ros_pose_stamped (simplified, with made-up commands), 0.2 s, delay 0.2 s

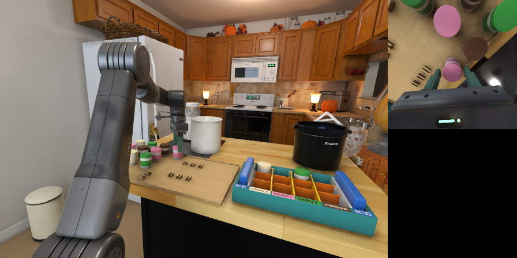R 489 393 63, 0 0 -100, 24 97 0, 57. Base. Camera 66 -331 337, 56 80 -22, 82 -57 2
pose: {position: {x: 0.4889, y: 0.3930, z: 0.0630}, orientation: {x: -0.121, y: -0.993, z: -0.001, w: 0.000}}
gripper: {position: 0.0573}
base: {forward: 0.0000, left: 0.0000, turn_left: 0.000}

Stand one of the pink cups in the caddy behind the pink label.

pose: {position: {x: 0.4889, y: 0.3931, z: 0.0633}, orientation: {x: -0.121, y: -0.993, z: -0.001, w: 0.000}}
gripper: {position: 0.0433}
base: {forward: 0.0000, left: -0.0001, turn_left: 0.000}
